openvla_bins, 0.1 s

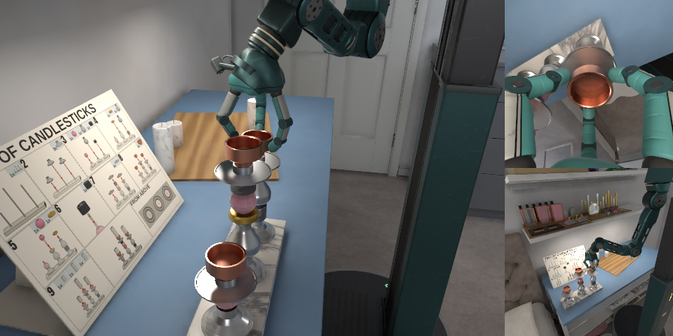R 8 -53 766, -1 89 45, 93 -16 34, 56, tips 0 -36 152, 32 18 152, -31 18 152. Base. Camera 1285, 1 -89 -45

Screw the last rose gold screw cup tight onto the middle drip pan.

128 128 128 128 165 146 91 128 131 128 123 126 126 132 125 127 128 128 128
